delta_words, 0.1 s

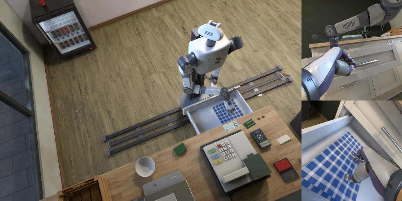R 511 1898 875, -1 100 0, 48 0 -88, 55, tips 15 12 124, 21 82 125, 4 82 125, -12 83 122, -27 85 109. L 357 1919 1060, -40 41 -82, -19 84 52, 0, tips 14 -44 122, 21 -49 124, 5 -58 126, -12 -58 122, -27 -57 109. Base. Camera 2579, -11 87 47, 99 13 0

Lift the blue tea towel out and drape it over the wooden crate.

R down 24 tipaway 0t500500500i500500500m500500500r500500500l500501500 L left 2 down 3 near 1 tipaway 0t507468481i497518490m500515493r501506498l501502500 B500500500
